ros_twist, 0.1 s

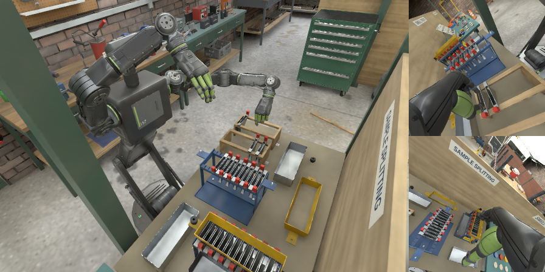R 427 9 625, 0 0 -100, 100 0 0, 96, tips 15 -12 123, 21 106 124, 4 106 125, -13 107 122, -28 104 102. L 462 438 236, 0 0 -100, -16 99 0, 15, tips 15 -26 124, 15 -67 126, 7 -44 74, -10 -41 66, -22 -39 59. Base. Camera 892 -489 1024, -50 55 -67, 77 64 -5

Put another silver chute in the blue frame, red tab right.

right_twist: {linear: {x: 0.000, y: 0.000, z: 0.000}, angular: {x: 0.00, y: 0.00, z: 0.00}}
right_gripper: {position: 0.096}
right_thumb: {thumb_x: 0.000, thumb_y: 0.000, thumb_z: 0.000}
right_index: {index_x: 0.000, index_y: 0.000, index_z: 0.000}
right_middle: {middle_x: 0.000, middle_y: 0.000, middle_z: 0.000}
right_ring: {ring_x: 0.000, ring_y: 0.000, ring_z: 0.000}
right_little: {little_x: 0.000, little_y: 0.000, little_z: 0.000}
left_twist: {linear: {x: 0.012, y: 0.050, z: -0.229}, angular: {x: -0.06, y: 0.04, z: 0.07}}
left_gripper: {position: 0.015}
left_thumb: {thumb_x: 0.000, thumb_y: 0.000, thumb_z: 0.000}
left_index: {index_x: 0.000, index_y: 0.000, index_z: 0.000}
left_middle: {middle_x: 0.000, middle_y: 0.000, middle_z: 0.000}
left_ring: {ring_x: 0.000, ring_y: 0.000, ring_z: 0.000}
left_little: {little_x: 0.000, little_y: 0.000, little_z: 0.000}
cmd_vel: {linear: {x: 0.000, y: 0.000}, angular: {z: 0.00}}
